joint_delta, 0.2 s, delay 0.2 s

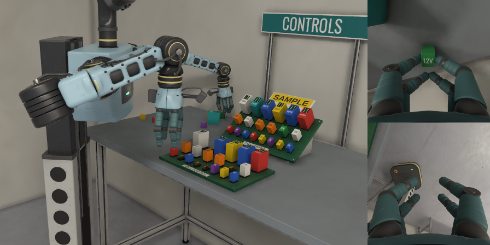R joints 100 102 -76 132 105 -109 128, 297 -384 223, 0 0 -100, -10 -99 0, 36, tips 18 -26 131, 19 26 131, -19 26 131, -19 -26 131. L joints 97 67 -122 50 -71 65 94, 496 618 35, 13 6 -99, -41 91 0, 17, tips 19 15 131, 19 -18 131, -19 -6 128, -19 8 128. Torso joints 706. Base. Camera 379 -1309 541, -5 96 -28, 100 6 2

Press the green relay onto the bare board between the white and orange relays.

R500501500500500500499499i500500500m500500500r500500500 L544520498543464531509484t500471484i500542472m500530477r500469477 B500500500
